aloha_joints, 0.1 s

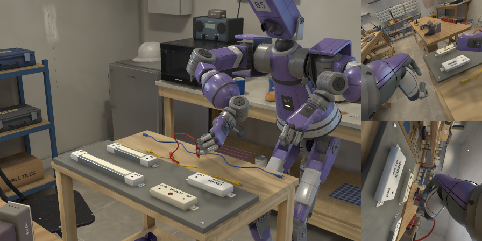R joints 122 2 -115 83 24 -69 36, 654 61 134, 69 -54 -48, 62 79 1, 0, tips 18 35 106, 19 56 108, 7 45 63, -10 43 56. L joints 101 81 -66 110 83 -58 38, 514 319 188, 2 -29 -96, -100 -4 -1, 12, tips 17 -28 106, 18 -66 108, 6 -43 74, -10 -40 66. Torso joints 417. Base. Camera 1646 1044 689, -65 -69 -31, -72 69 -1
[1.760, 1.417, -1.157, 1.928, 1.442, -1.016, 0.665, 0.12, 0.017, -0.028, 0.106, 0.018, -0.066, 0.108, 0.006, -0.043, 0.074, -0.010, -0.040, 0.066, 2.123, 0.029, -2.000, 1.450, 0.421, -1.210, 0.637, 0.00, 0.018, 0.035, 0.106, 0.019, 0.056, 0.108, 0.007, 0.045, 0.063, -0.010, 0.043, 0.056, 0.417, 0.000, 0.000, 0.000]

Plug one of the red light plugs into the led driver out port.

[1.760, 1.417, -1.157, 1.927, 1.442, -1.016, 0.665, 0.12, 0.017, -0.028, 0.106, 0.017, -0.066, 0.107, 0.006, -0.043, 0.074, -0.010, -0.040, 0.066, 2.122, 0.034, -2.011, 1.452, 0.402, -1.200, 0.631, 0.00, 0.019, 0.045, 0.101, 0.021, 0.044, 0.101, 0.007, 0.045, 0.063, -0.010, 0.042, 0.056, 0.417, 0.000, 0.000, 0.000]
